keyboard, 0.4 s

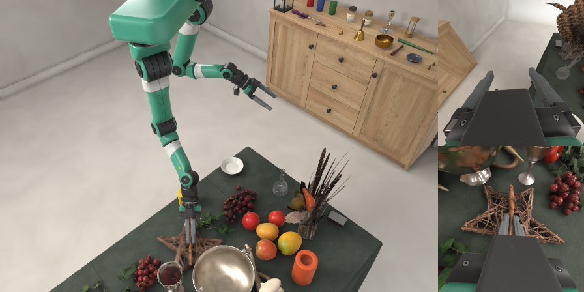R -167 1253 676, -1 71 -70, -100 0 1, 9. L 196 1035 1245, 79 54 -28, -33 0 -95, 80. Base. Camera 1306, -3 73 69, 100 4 0

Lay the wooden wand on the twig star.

R> z21
